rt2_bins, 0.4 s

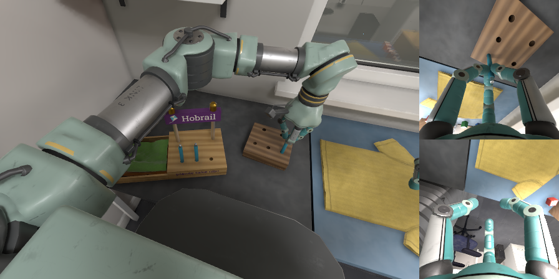R 347 -309 250, 0 0 -100, -17 -99 0, 44, tips 0 -30 147, 26 15 147, -26 15 147. L 507 -87 116, 0 0 -100, 57 82 0, 5, tips 0 12 147, 6 -4 146, -10 -7 147. Base. Head 19 52. Camera 97 22 559, 58 21 -79, 33 -94 0

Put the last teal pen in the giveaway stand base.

0 128 128 128 128 128 128 176 128 128 128 128 128 128 128 128 128 128 129 143 128 128 128 255 128 128 128 128 128 128 128 128 128 128 128 128 128 128
